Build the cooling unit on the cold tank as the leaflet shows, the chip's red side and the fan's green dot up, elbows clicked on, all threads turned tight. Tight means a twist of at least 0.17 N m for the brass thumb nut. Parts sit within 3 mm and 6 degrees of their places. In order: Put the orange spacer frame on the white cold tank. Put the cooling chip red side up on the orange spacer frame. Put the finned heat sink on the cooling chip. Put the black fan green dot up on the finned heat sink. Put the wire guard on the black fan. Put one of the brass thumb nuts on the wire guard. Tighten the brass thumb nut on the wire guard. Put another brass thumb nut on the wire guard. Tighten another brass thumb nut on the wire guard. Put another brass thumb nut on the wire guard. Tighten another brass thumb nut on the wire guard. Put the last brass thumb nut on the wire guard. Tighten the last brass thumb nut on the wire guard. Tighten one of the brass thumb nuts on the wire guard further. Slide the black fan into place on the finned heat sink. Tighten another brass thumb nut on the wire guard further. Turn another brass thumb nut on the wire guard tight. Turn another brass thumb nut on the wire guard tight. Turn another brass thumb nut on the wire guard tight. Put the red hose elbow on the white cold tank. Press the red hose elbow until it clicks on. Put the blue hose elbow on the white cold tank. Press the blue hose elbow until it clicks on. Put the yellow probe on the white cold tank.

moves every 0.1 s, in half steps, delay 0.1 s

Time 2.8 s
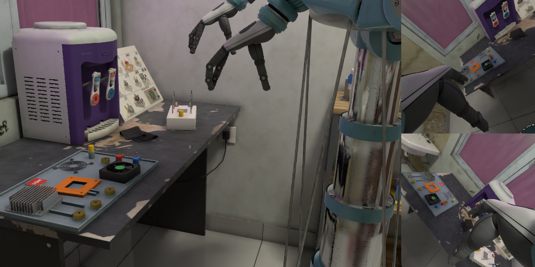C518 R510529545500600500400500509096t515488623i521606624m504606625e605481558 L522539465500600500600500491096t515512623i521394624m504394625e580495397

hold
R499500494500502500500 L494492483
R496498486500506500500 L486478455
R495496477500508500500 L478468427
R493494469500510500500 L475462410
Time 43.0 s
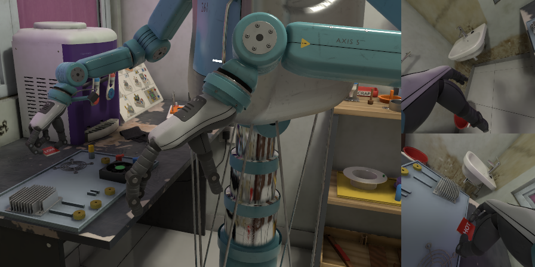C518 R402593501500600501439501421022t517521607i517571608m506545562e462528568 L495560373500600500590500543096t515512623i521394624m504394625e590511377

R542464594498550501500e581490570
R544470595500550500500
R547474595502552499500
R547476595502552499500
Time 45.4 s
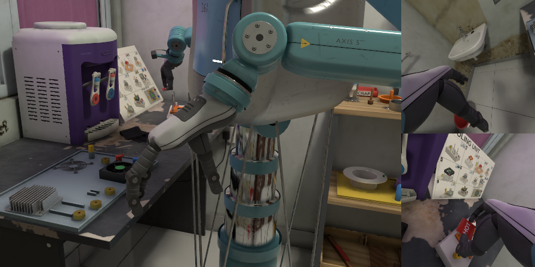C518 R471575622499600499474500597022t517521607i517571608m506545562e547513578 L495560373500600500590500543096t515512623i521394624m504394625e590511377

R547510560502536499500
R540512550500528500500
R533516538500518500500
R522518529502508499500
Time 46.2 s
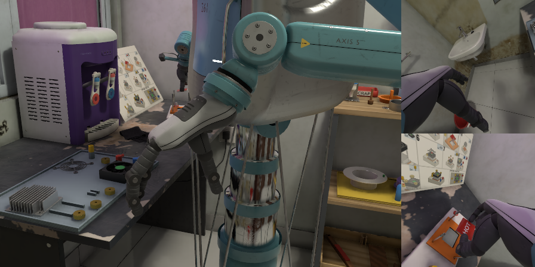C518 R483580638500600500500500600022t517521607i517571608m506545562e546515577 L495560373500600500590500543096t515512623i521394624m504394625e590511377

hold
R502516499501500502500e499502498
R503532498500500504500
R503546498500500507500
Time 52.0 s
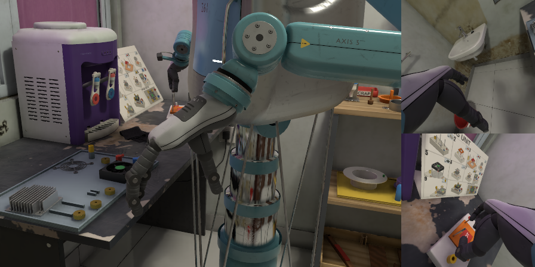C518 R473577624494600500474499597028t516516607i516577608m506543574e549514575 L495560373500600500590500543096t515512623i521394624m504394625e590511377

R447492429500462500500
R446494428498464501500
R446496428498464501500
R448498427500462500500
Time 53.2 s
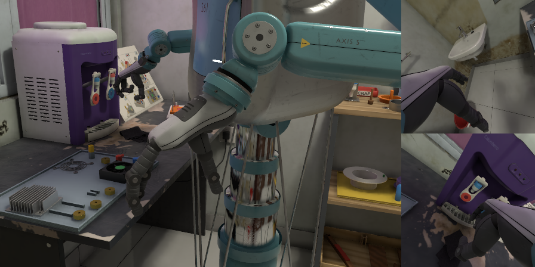C518 R440576576495600497411497546028t516516607i516577608m506543574e535518584 L495560373500600500590500543096t515512623i521394624m504394625e590511377

R459504422500464500500
R461504421500462500500e438510522
R461504421500462500500e434510519
R461506421500464500500e432512512
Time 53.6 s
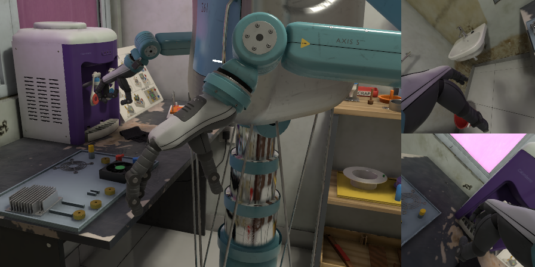C518 R431576559497600497402497520028t516516607i516577608m506543574e522521588 L495560373500600500590500543096t515512623i521394624m504394625e590511377

R463506417498464501500e430514505
R465506416498462501500
R466508418500462500500
R466506418500464500500
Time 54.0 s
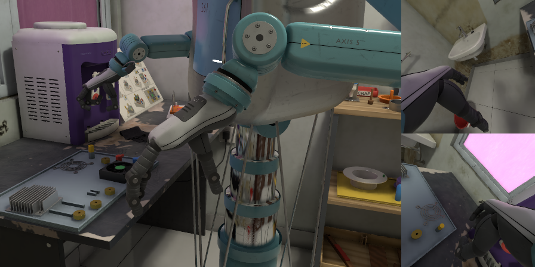C518 R423578541497600496400497493028t516516607i516577608m506543574e507524589 L495560373500600500590500543096t515512623i521394624m504394625e590512377

R467508417500464500500
R469508416501464502500
R472510416501464502500
R473510415500462500500
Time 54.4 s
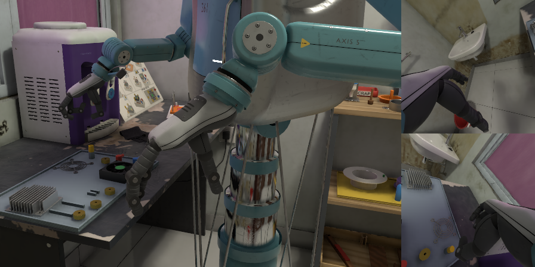C518 R416579523498600497406497466028t516516607i516577608m506543574e491527586 L495560373500600500590500543096t515512623i521394624m504394625e590511377

R475510414500462500500
R478510415500464500500
R480512414500464500500
R481514413500462500500
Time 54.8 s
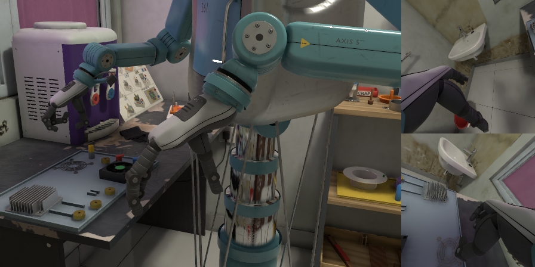C518 R411582505499600497419497442028t516516607i516577608m506543574e477530577 L495560373500600500590500543096t515512623i521394624m504394625e590511377

R483516412500462500500
R486516412502464499500
R489516413502464499500
R493518413500464500500
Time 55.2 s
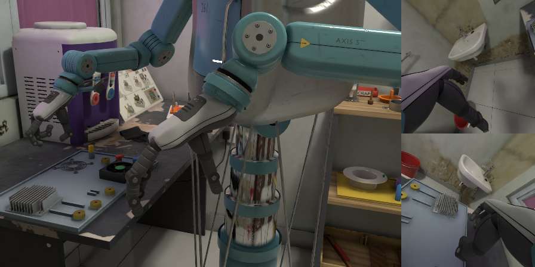C518 R407585486500600498438498421028t516516607i516577608m506543574e464531564 L495560373500600500590500543096t515512623i521394624m504394625e590511377

R495520416500464500500
R497522419500466500500
R501524429501470502500
R503526440501474502500
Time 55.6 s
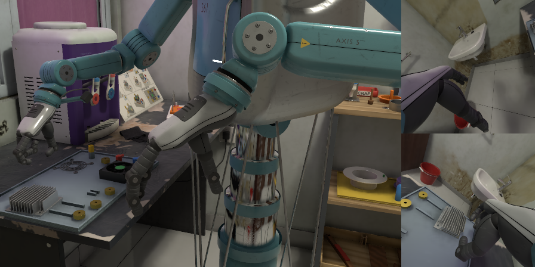C518 R406590468500600499461499408028t516516607i516577608m506543574e456530548 L495560373500600500590500543096t515512623i521394624m504394625e590511377

R503526456500478500500
R504524472500482500500
R503516486500490500500
hold
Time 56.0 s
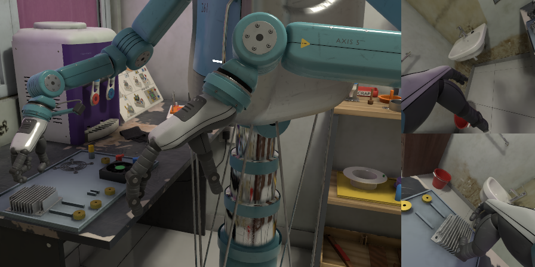C518 R407595458500600500477500403028t516516607i516577608m506543574e452529537 L495560373500600500590500543096t515512623i521394624m504394625e590511377

hold
hold
Rt500500501i500501502m500500501
Rt501496508i500507510m500501512
Rt502487515i502518516m499514535
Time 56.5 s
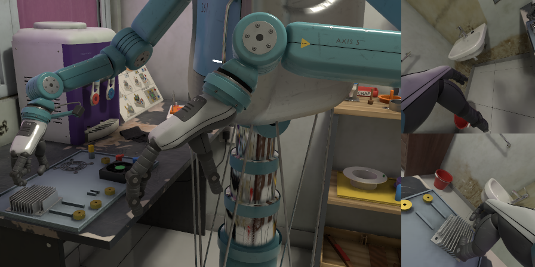C518 R407596457500600500478500402029t516516608i516578609m506543575e452529536 L495560373500600500590500543096t515512623i521394624m504394625e590511377

Rt500477515i505524513m499544547
Rt500477508i507520506m500558538
Rt499485502i506510501m501543518
Rt498492500i504504500m501528503
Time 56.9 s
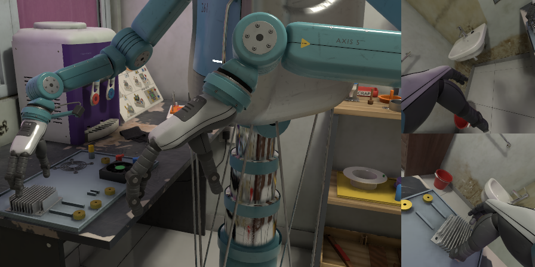C518 R407596457500600500478500402088t517493624i521604624m505588625e452529536 L495560373500600500590500543096t515512623i521394624m504394625e590511377

hold
hold
Rt500499500
hold
hold
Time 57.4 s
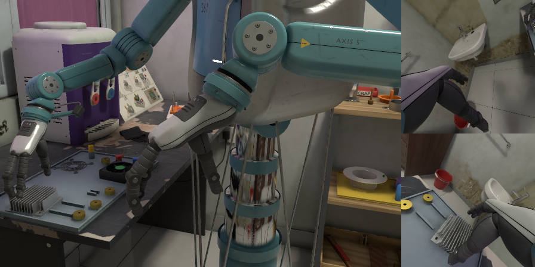C518 R407596457500600500478500402096t515488623i524605625m506606625e452529536 L495560373500600500590500543096t515512623i521394624m504394625e590511377

hold
R499514498
R498528497
R498532497
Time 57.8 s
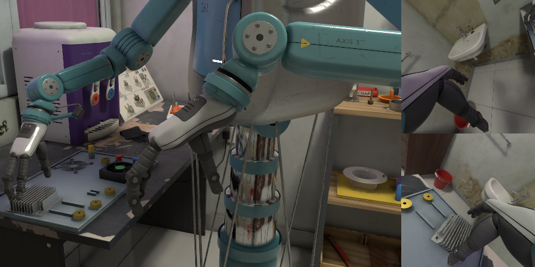C518 R407598457500600500478500402096t515488623i524605625m506606625e452529535 L495560373500600500590500543096t515512623i521394624m504394625e590511377

R499528498501498502500
R498524501
R500518500
hold
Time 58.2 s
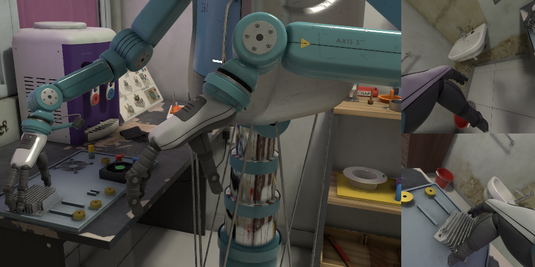C518 R407604457500600500479500402096t515488623i524605625m506606625e453529531 L495560373500600500590500543096t515512623i521394624m504394625e590511377

hold
hold
Rt500509501i500494501m501495500
Ri500494501
Rt500508501i500497501
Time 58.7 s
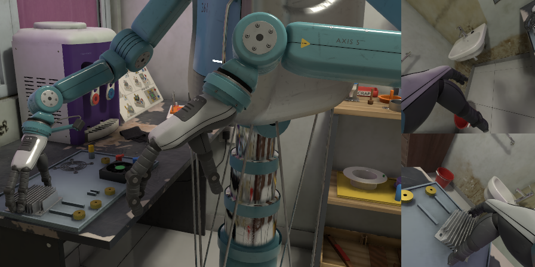C518 R407604457500600500479500402096t515489623i524604625m506605625e453529530 L495560373500600500590500543096t515512623i521394624m504394625e590511377

Rt500501501i500504499m500495500
Rt500501501m500495500
hold
Rm500495500
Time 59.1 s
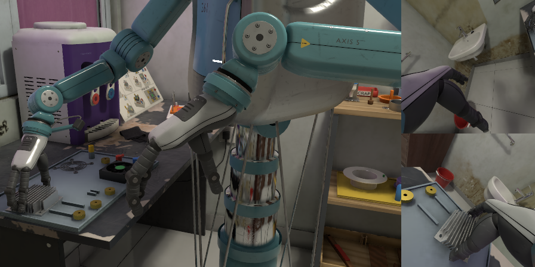C518 R407604457500600500479500402093t515493624i524603625m507599625e453529531 L495560373500600500590500543096t515512623i521394624m504394625e590511377

Rt500505501i500498501m500498500
Rt500515502i500493502m500493500
Rt501526503i499488503m500489500
Rt501528502i499488503m500486500
Rt500527501i499488502m500485499
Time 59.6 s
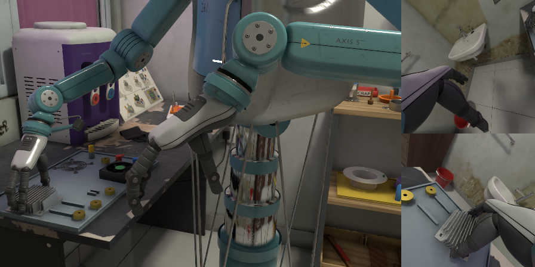C518 R407604457500600500479500402087t515497625i524601626m507597625e453529530 L495560373500600500590500543096t515512623i521394624m504394625e590511377

R500502500
hold
hold
R501496502
R501486502
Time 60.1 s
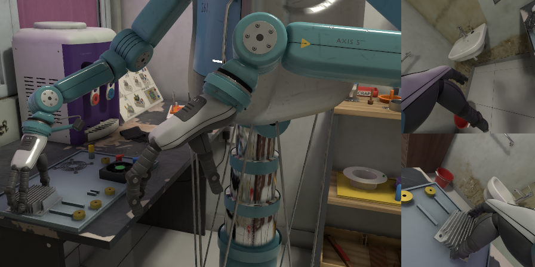C518 R407604457500600499479499402086t515496625i523600626m507596625e453529530 L495560373500600500590500543096t515512623i521394624m504394625e590511377

R500480500
R498476501
R501468509500502500500t501527501i500493501
R505462523500506500500
